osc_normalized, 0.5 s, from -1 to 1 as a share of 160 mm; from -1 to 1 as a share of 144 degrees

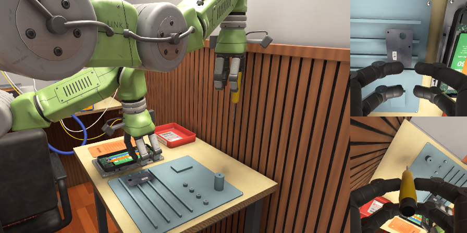R 627 -87 1061, 0 0 -100, -89 -46 0, 11, tips 19 -14 130, 18 13 131, -18 6 130, -18 -6 130. L 452 47 872, 12 -2 -99, 13 99 0, 13, tips 18 15 131, 18 -14 130, -18 -14 131, -18 15 131. Base. Camera 116 -478 1218, 61 72 -34, 76 -65 0

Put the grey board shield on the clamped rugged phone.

[0.002, 0.001, -0.001, 0.000, 0.000, 0.000, 1.00, 0.000, 0.000, 0.000, 0.000, 0.000, 0.000, 0.000, 0.000, 0.000, 0.000, 0.000, 0.000, -0.023, -0.066, -0.060, 0.000, 0.000, 0.000, 0.80, 0.000, 0.000, 0.000, 0.000, 0.000, 0.000, 0.000, 0.000, 0.000, 0.000, 0.000, 0.000, 0.000, 0.000, 0.000]
